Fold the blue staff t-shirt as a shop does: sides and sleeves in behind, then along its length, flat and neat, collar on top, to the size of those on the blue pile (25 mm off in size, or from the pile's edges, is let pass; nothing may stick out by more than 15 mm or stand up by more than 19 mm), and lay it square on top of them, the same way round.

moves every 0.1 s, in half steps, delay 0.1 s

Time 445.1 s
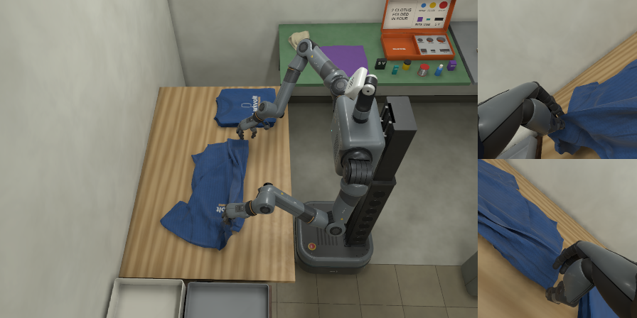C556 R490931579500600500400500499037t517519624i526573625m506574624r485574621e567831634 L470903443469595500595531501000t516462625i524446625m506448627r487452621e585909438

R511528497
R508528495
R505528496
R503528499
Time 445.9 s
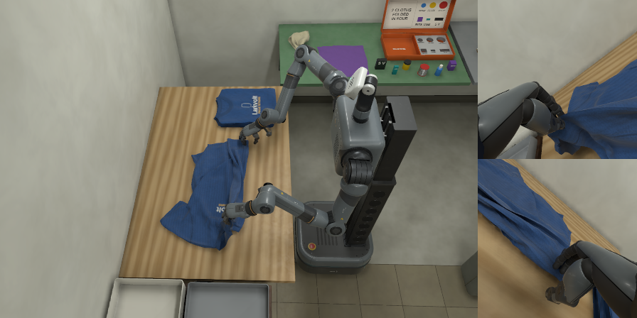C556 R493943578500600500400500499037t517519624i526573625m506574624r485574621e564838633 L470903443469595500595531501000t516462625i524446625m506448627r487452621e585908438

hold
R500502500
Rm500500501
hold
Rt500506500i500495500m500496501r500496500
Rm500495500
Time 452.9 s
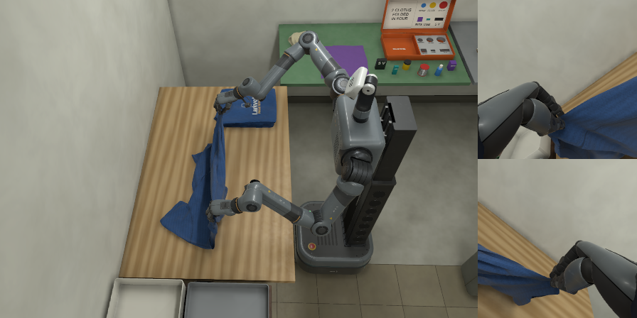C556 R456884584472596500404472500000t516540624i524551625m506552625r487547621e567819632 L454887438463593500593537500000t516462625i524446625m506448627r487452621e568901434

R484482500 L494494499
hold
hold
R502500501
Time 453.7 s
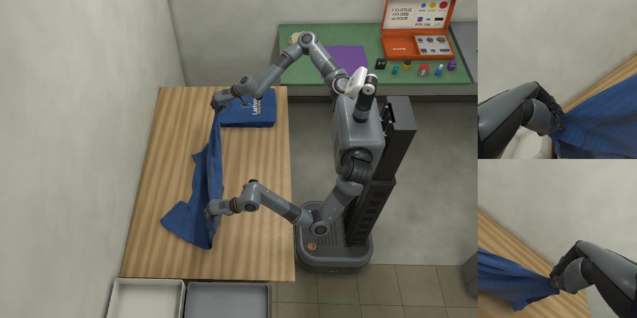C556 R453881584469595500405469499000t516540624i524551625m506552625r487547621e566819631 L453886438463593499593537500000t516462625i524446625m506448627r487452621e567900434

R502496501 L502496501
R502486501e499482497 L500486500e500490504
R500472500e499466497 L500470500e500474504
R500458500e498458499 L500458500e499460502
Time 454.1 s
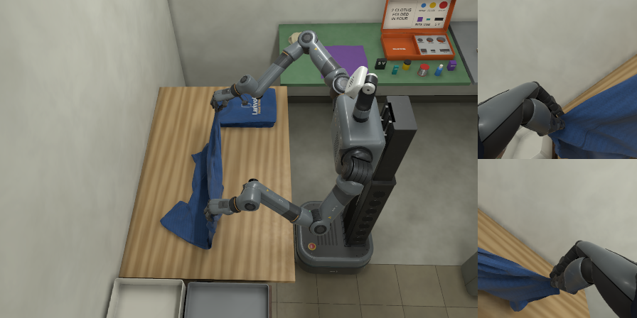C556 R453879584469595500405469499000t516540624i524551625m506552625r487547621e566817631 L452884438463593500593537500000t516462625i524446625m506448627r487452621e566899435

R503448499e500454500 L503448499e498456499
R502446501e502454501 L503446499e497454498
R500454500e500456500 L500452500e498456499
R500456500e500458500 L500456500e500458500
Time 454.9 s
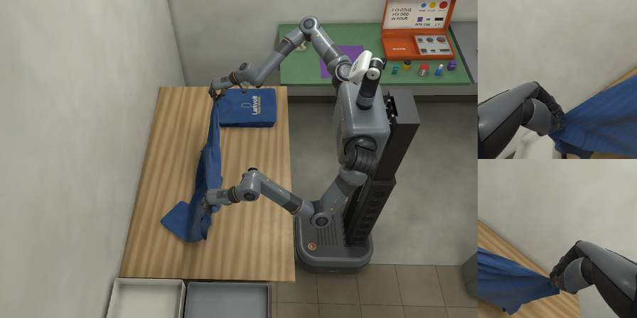C556 R453859584469595500405469499000t516540624i524551625m506552625r487547621e566798631 L452864438463593500593537500000t516462625i524446625m506448627r487452621e566880435

R500456500e498458499 L503458499e501460498
R500460500e500460500 L500460500e501460498
R502466501e497462501 L500466500e504462500
R502480501e497472501 L500478500e508470502
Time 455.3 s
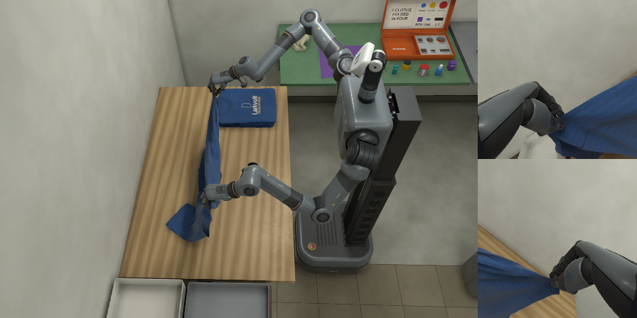C556 R453850584469595500405469499000t516540624i524551625m506552625r487547621e566789630 L453855438463593499593537500000t516462625i524446625m506448627r487452621e566871435

hold
R500498500
hold
hold
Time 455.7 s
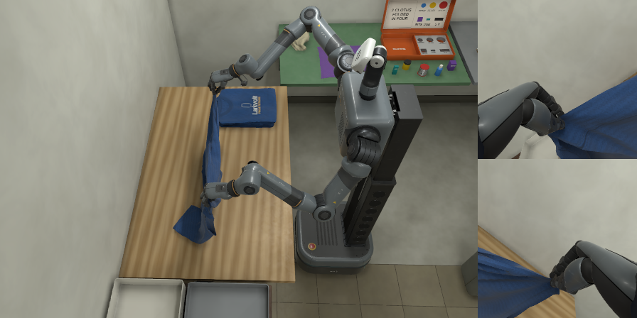C556 R453849584469595500405469499000t516540624i524551625m506552625r487547621e566785631 L453854438463593499593537500000t516462625i524446625m506448627r487452621e567867435

hold
hold
hold
hold
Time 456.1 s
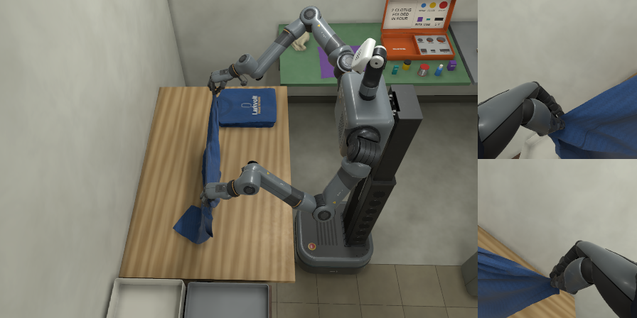C556 R453849584469595500405469499000t516540624i524551625m506552625r487547621e566785631 L453854438463593499593537500000t516462625i524446625m506448627r487452621e567867435

R488490500501502503500 L491498499501500503500
R478480498500502504500 L482496499
R472474497499500506500 L475494499501500503500
R467470497500500507500 L472492500500500504500
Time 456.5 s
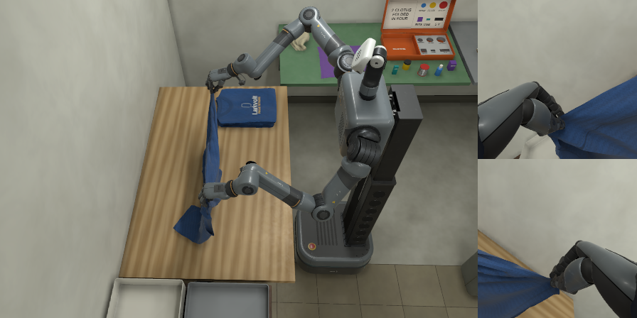C556 R450846584467594500406467500000t516540624i524551625m506552625r487547621e564785630 L450853438461592500592539500000t516462625i524446625m506448627r487452621e565867435

R462466501501500510500 L469492500500500504500
R459462499501500510500 L467492501500500504500
R457460498500500512500 L465490500500500507500
R455458497500500512500 L463490499500500507500
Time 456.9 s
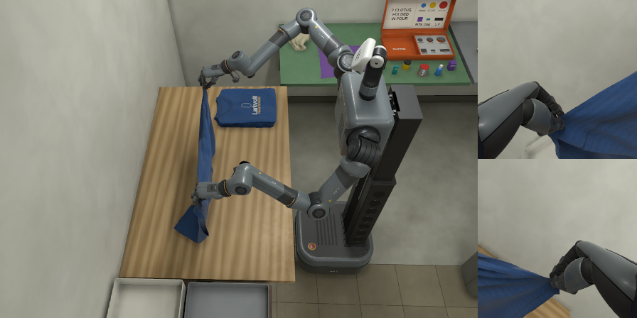C556 R441839584461592500408461500000t516540624i524550625m506552625r487547621e561785628 L443852438458591500591542500000t516462625i524446625m506448627r487452621e561865436

R454460498500500512500 L461492500501500505500
R451456496500500512500 L458490500500500507500
R452458499500502512500e474496477 L459490499
R452456499500502512500 L461490500499500506500
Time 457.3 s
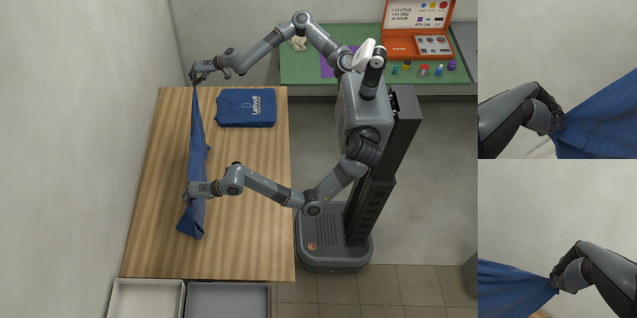C556 R430830583454589500411454500000t516540624i524550625m506552625r487547621e555786624 L434850438454589500589546500000t516462625i524446625m506448627r487452621e556861437

R454456498500500512500 L461490500500500507500
R455458497499500513500 L463490499500500507500
R457462498500500512500 L465490500501500505500
R459462499500500512500 L465492500500500504500
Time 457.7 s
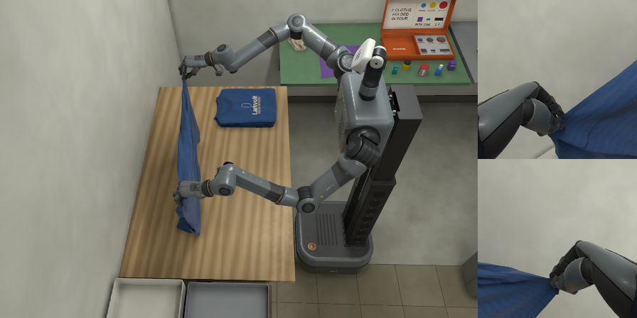C556 R420821583446584500416446501000t515540624i524550625m506552625r487547621e550786619 L425848438451587500587549500000t516462625i524446625m506448627r487452621e550857438

R461464500501500510500 L468492499499500506500
R465470500501502510500 L471492499
R472470497499500509500 L475494499501500505500
R478476498500500507500 L482494499
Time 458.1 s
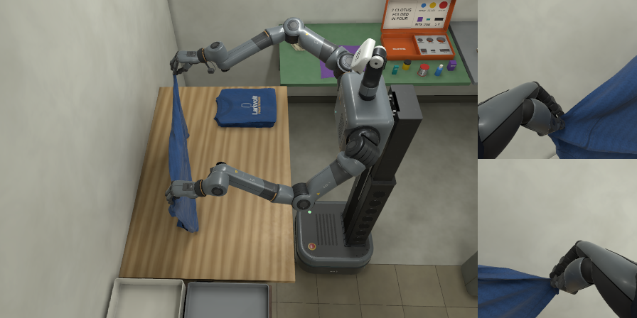C556 R411814582440580501420440500000t515540624i524550625m506552625r487547621e545787614 L418846438448585500585552500000t516462625i524446625m506448627r487452621e545853439

R486486501 L491496499
R496494500
R502498501
hold
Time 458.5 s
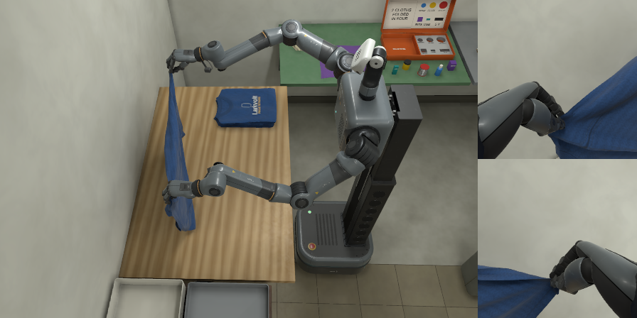C556 R408811582439579501421439500000t515540624i524550625m506552625r487547621e542788611 L416846438447585500585553500000t516462625i524446625m506448627r487452621e544851440

hold
hold
hold
hold
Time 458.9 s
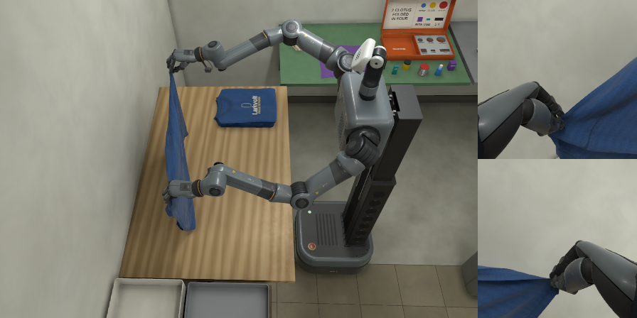C556 R408811582439579501421439500000t515540624i524550625m506552625r487547621e543788611 L416846438447585500585553500000t516462625i524446625m506448627r487452621e544851440

hold
hold
hold
hold
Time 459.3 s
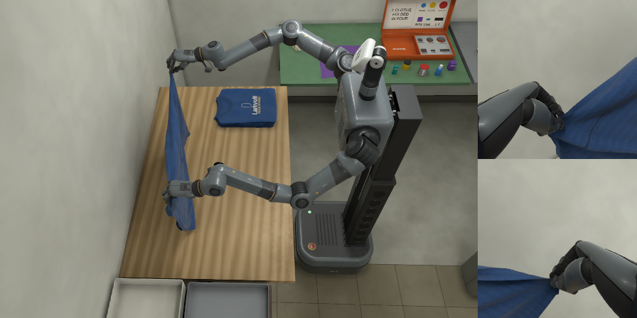C556 R408811582439579501421439500000t515540624i524550625m506552625r487547621e543788611 L416846438447585500585553500000t516462625i524446625m506448627r487452621e544851440

hold
hold
hold
hold
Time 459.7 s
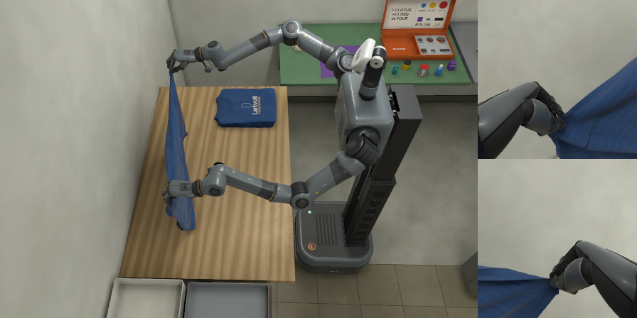C556 R408811582439579501421439500000t515540624i524550625m506552625r487547621e543788611 L416846438447585500585553500000t516462625i524446625m506448627r487452621e544851440

hold
hold
hold
hold
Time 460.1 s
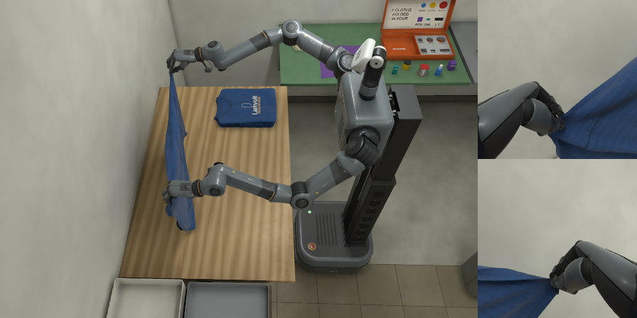C556 R408811582439579501421439500000t515540624i524550625m506552625r487547621e543788611 L416846438447585500585553500000t516462625i524446625m506448627r487452621e544851440

hold
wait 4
R496500500
R488500500
R487502499 L502500501
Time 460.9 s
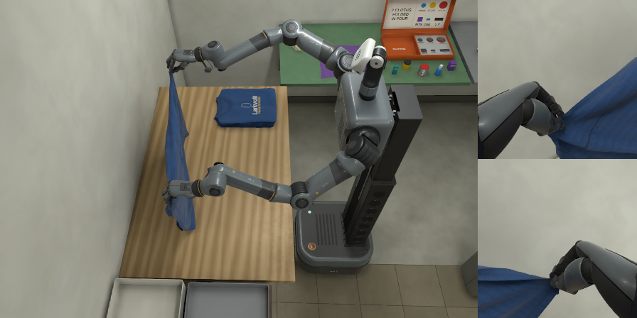C556 R408811582438579501421438500000t515540624i524550625m506552625r487547621e542788611 L416846438447585500585553500000t516462625i524446625m506448627r487452621e544851440

R488502500499500502500
R488504500 L503502499
R488506500 L503502499
R492506502501500503500 L504502500
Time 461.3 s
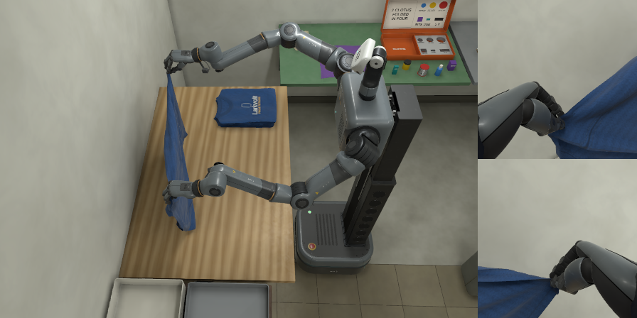C556 R405812582438579500421438501000t515540624i524550625m506552625r487547621e540790608 L416846438447585500585553500000t516462625i524446625m506448627r487452621e544852440

R493508500 L504504500
R494510499 L504506500
R496512500 L503506499
R496514502501502503500 L505508499
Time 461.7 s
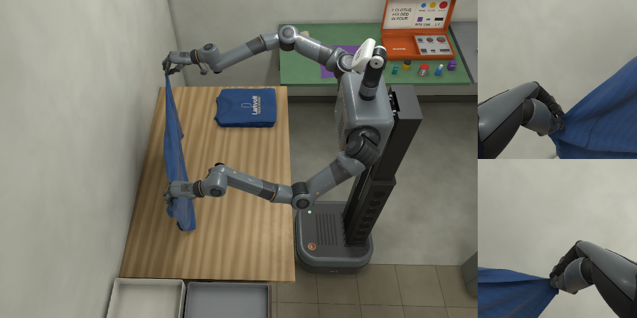C556 R403814582437578500422437500000t515540624i524550625m506552625r487547621e539792607 L417847438447585500585553500000t516462625i524446625m506448627r487452621e545853440

R497516501 L505508499
R500516500499500502500e497512501 L507508500
R500516500e500506500 L507510500
R503518499 L508512498
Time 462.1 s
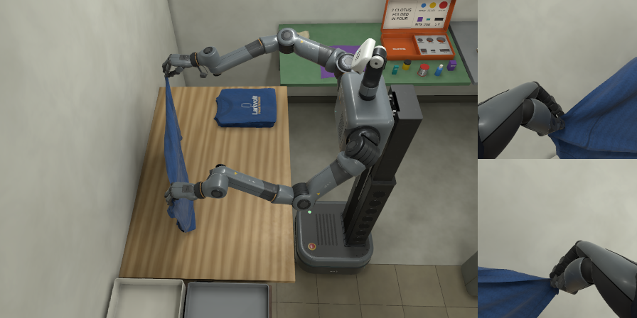C556 R402818582437577501423437501000t515540624i524550625m506552625r487547621e538795607 L418849438447585500585553500000t516462625i524446625m506448627r487452621e546854440

R507522500501500498500 L511516497499500497500
R516526500500500496500 L518518497
R525532501499500495500 L526524499500500496500
R537534501500500493500 L533528499500500496500
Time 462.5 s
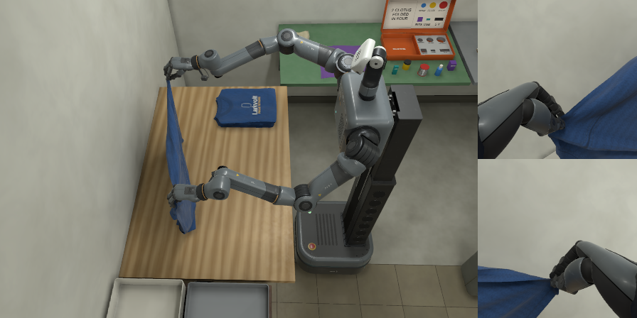C556 R403823582438578501422438501000t515540624i524550625m506552625r487547621e539797608 L420853437448585500585552500000t516462625i524446625m506448627r487452621e548856439

R546538502500500493500 L540530499500500496500
R554544500500500493500 L546536497500500496500
R558546500500500493500 L549540497500500496500
R563550500500500493500 L550544498500500496500
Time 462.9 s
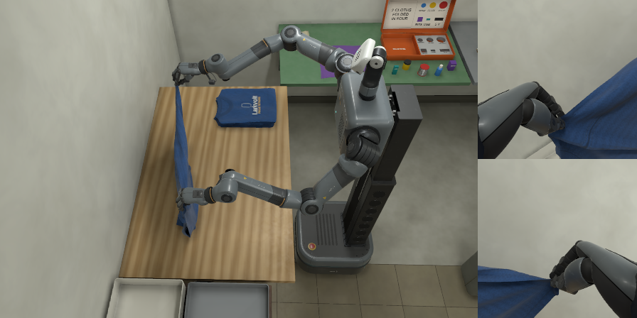C556 R413832582442581501419442501000t515540624i524550625m506552625r487547621e544798615 L428860437451587500587549500000t516462625i524446625m506448627r487452621e556862438

R563552500500500493500e535498535 L552544499499500495500
R563554500501498491500e533498531 L550544498499500495500
R560554501500498488500 L549544497500500496500
R563558500500500488500 L550548498501500494500
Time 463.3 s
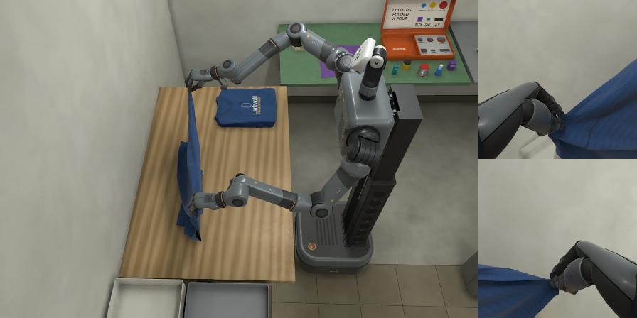C556 R426843582446584500416446501000t515540624i524550625m506552625r487547621e552799623 L439870436454589500589546500000t516462625i524446625m506448627r487452621e566868438

R563560500500500488500 L552550499500500493500
R567564501499500486500 L552552499500500493500
R570566500499500486500 L555554498500500493500
R572568501499500486500e526498515 L555552498500502493500
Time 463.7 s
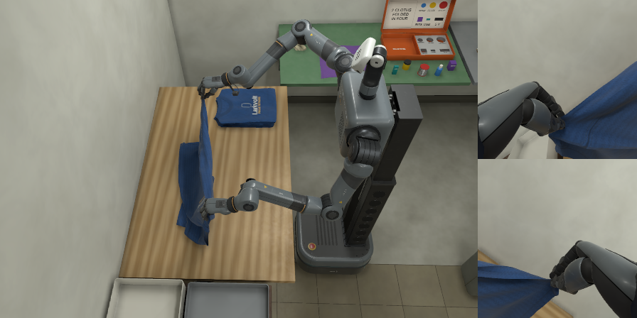C556 R441857582454589500411454501000t515540624i524550625m506552625r487547621e558801629 L451881436458591500591542501000t516462625i524446625m506448627r487452621e578873438

R573568502499500486500e527498516 L555552498500502493500
R573566502501500487500 L550550498500500493500
R572568501502500485500 L548548498500500493500
R572568501500500484500 L545544499501500494500
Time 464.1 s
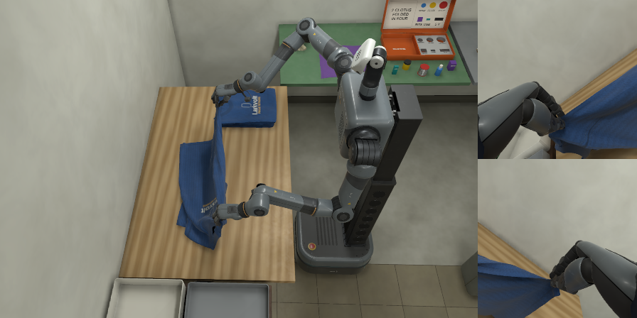C556 R457871582463593500407463501000t515540624i524550625m506552625r487547621e565801633 L463892436463593500593537500000t516462625i524446625m506448627r487452621e589877438

R571566503499500486500 L542542500501500494500
R569566502499500486500 L540538499500500496500
R569568502500500484500 L539536498499500497500
R570568500500500484500e513508505 L536534498499500497500
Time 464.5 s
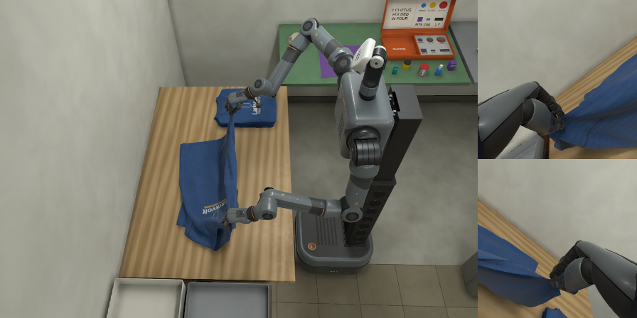C556 R473886583474596500404474501000t515540624i524550625m506552625r487547621e570804635 L472901436466594500594534500000t516462625i524446625m506448627r487452621e598878439

R570566500499500486500e510510506 L533532499500500496500
R567564501499500486500e511510504 L532530501
R566564500500500484500 L529528501499500497500
R563560500500500484500 L527524502499500497500
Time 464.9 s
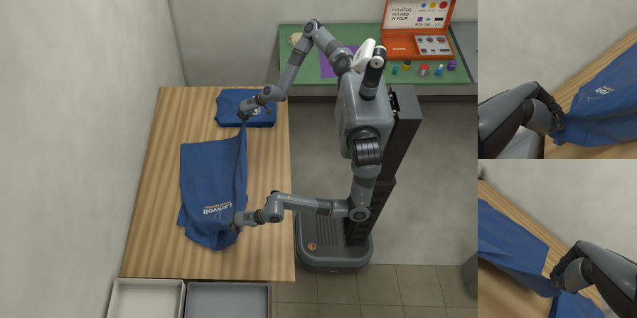C556 R488901583484599500401484501000t515540624i524550625m506552625r487547621e572807636 L480908435468595500595532500000t516462625i524446625m506448627r487452621e606878440

R558556500499500486500 L522522502
R552552499498500487500 L518518501501500498500
R549548497500500488500 L515514502500500496500
R543544498502500489500 L512512503
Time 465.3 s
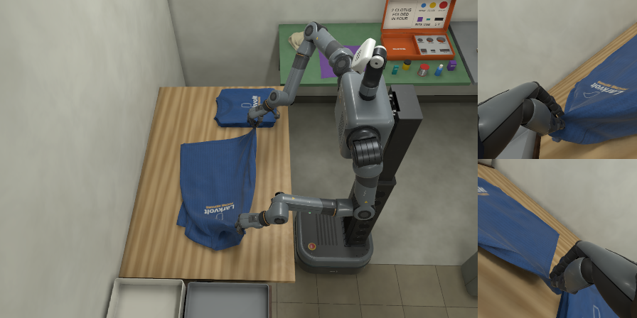C556 R502913583495600500400495501000t515540624i524551625m506552625r487547621e574810637 L485913436470595500595530500000t516462625i524446625m506448627r487452621e610878442

R541540497501500491500 L511512502
R540538499500500493500 L510510503
R538536499500500493500 L511508504
R534534497500500493500e497510498 L510508503
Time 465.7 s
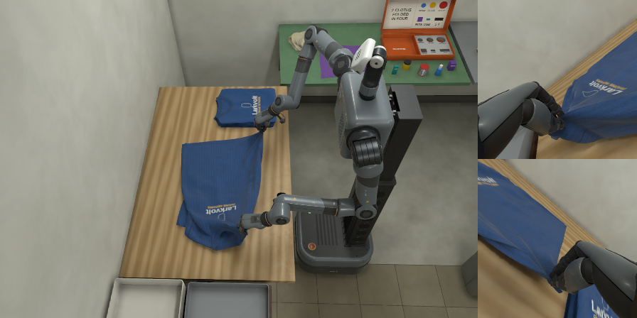C556 R511922582502600500400502501000t515541624i524551625m506552625r487547621e575814637 L487916437471596500596529500000t516462625i524446625m506448627r487452621e612878442

R533532496500500493500 L507508504
R528530496500500493500 L507508504
R527530498500500493500 L507506504501500498500
R524524498501500494500 L505504503
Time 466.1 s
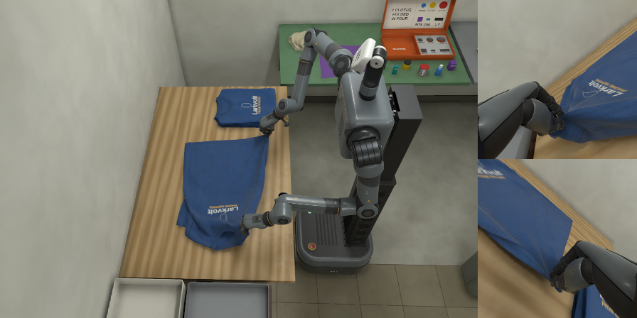C556 R519930582507600500400507501000t515541624i524551625m506552625r487547621e575817636 L489917438471596500596529500000t516462625i524446625m506448627r487452621e614878443

R524522498500500496500 L505502503e504496493
R521520496499500495500 L505502503e505496491
R518518497499500495500 L502502504
R515516498500500496500 L501502503
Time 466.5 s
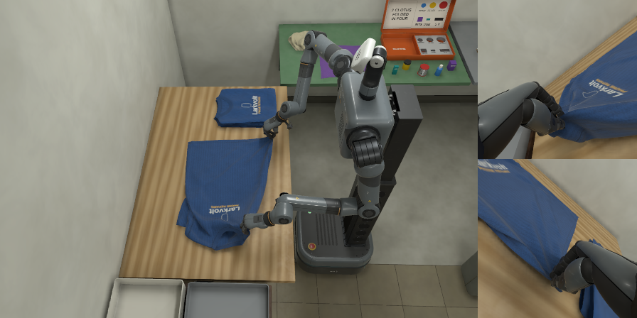C556 R524935581511599500401511501000t515541624i524551625m506552625r487547621e575820636 L490918438472596500596528500000t516462625i524446625m506448627r487452621e615877443

R514516499500500496500 L501500503
hold
R503502499
R501500498
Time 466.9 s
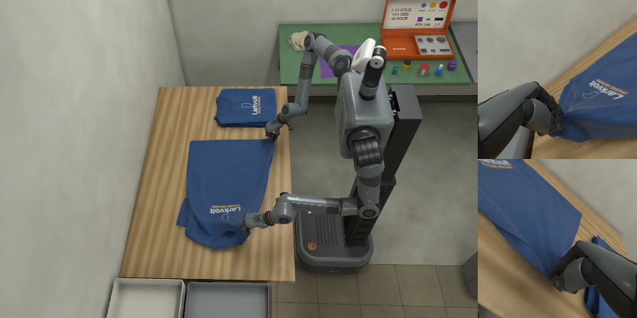C556 R527938581514599500401514501000t515541624i524551625m506552625r487547621e575822636 L490918439472596500596528500000t516462625i524446625m506448627r487452621e615877443

hold
L500500500
hold
Rt505529486i499482492
R503508499501500503500t504515493i500494497m500501498r499510502
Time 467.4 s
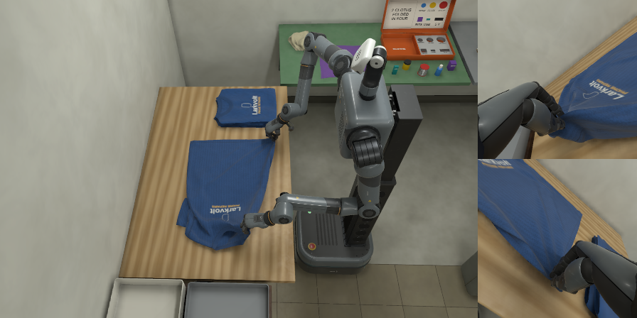C556 R527938581514599500401514501000t515541624i524551625m506552625r487547621e575822636 L490918439472596500596528500000t516462625i524446625m506448627r487452621e615877443

R503516499500500507500t502488500i502518502m500518501r498523503
R503512499t502472501i503532500m500529500r497533501
R502504501t502464501i503535499m500531500r497531499
Ri502522498r498519498
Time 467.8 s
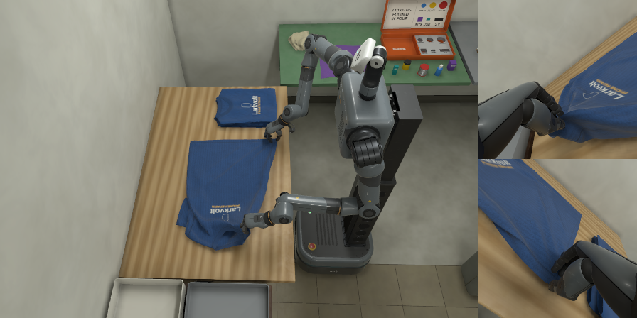C556 R527940581511599500401511501031t517525625i526572626m506573625r485574623e576824635 L490918439472596500596528500000t516462625i524446625m506448627r487452621e615877443

R500498500t500487499
R501484503501500503500
R500470507
R499462513501500503500
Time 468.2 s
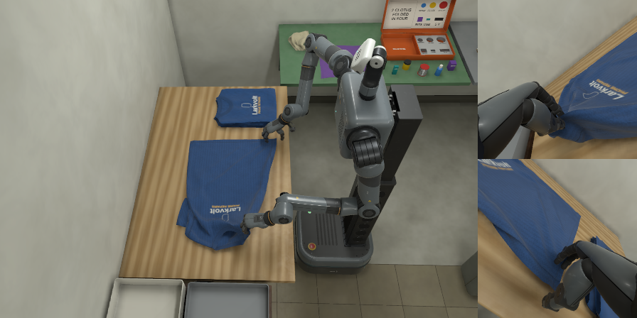C556 R527938581510600500400510500065t517506624i527587625m506587625r484587621e576823636 L490918439472596501596528500000t516462625i524446625m506448627r487452621e615877443

R495458513500500504500
R488462509500500504500e505468508
R483468506500500504500
R472474504500500504500
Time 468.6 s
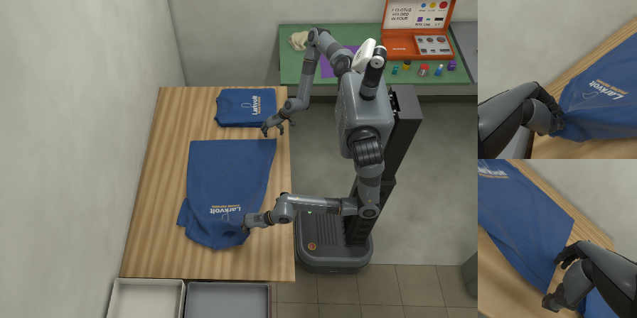C556 R525930584507600500400507501065t517506624i527587625m506587625r484587621e579817638 L491918439472596500596528500000t516462625i524446625m506448627r487452621e615877443

R465478500500500504500
R455482497500500504500
R450484491500500504500
R446488489500500504500
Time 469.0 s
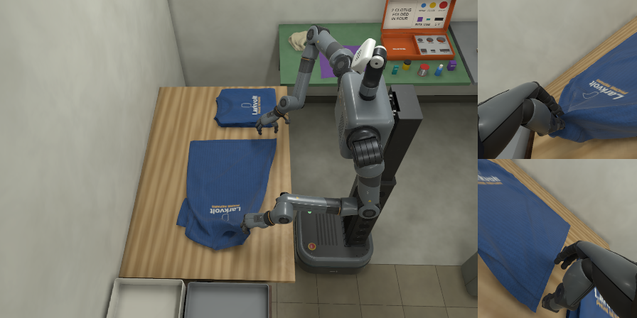C556 R517925583503600500400503501065t517506624i527587625m506587625r484587621e577815638 L490918439472596500596528500000t516462625i524446625m506448627r487452621e615877443

R444490488
R449496488501500503500
R456498488e470504487
R476498493501500503500
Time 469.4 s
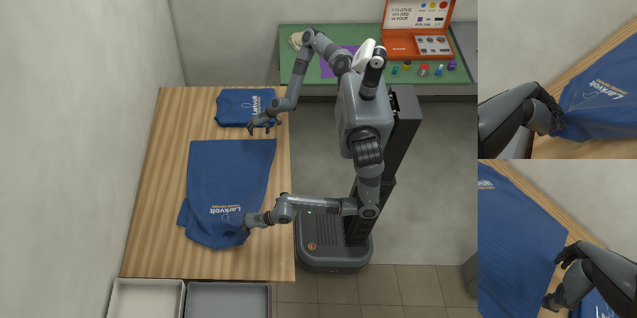C556 R505924581501600500400501501065t517506624i527587625m506587625r484587621e572816635 L490918439472596500596528500000t516462625i524446625m506448627r487452621e615877443

R492498498
hold
hold
hold
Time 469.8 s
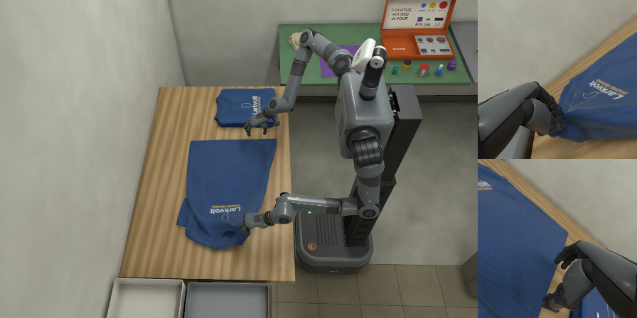C556 R503923580500600500400500501065t517506624i527587625m506588625r484587621e569817634 L490918439472596500596528500000t516462625i524446625m506448627r487452621e615877443

hold
R497508498
R496516495
R497522493
R494524494
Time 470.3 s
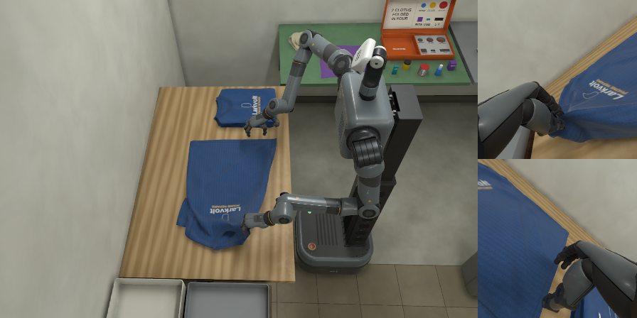C556 R502925579500600500400500501065t517506624i527587625m506588625r484587621e569818634 L490918439472596500596528500000t516462625i524446625m506448627r487452621e615877443

R494528494
R494530494
R496532495
R496532495
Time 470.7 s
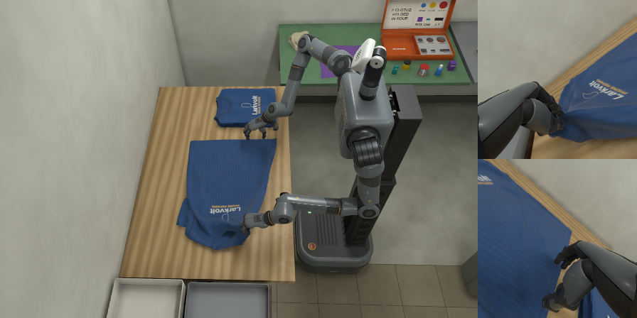C556 R501931578500600500400500501065t517506624i527587625m506588625r484587621e567823632 L490918439472596500596528500000t516462625i524446625m506448627r487452621e615877443

R497532498
R500532500e493520489
R500530500
R501526498
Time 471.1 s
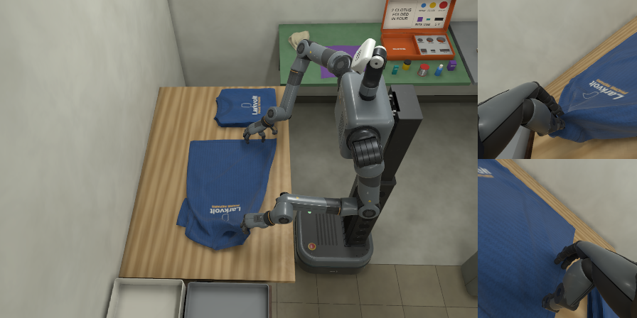C556 R501938578500600500400500501065t517506624i527587625m506588625r484587621e566828629 L490918439472596500596528500000t516462625i524446625m506448627r487452621e615877443

R500522500
R500518500
R500510500
R500504500
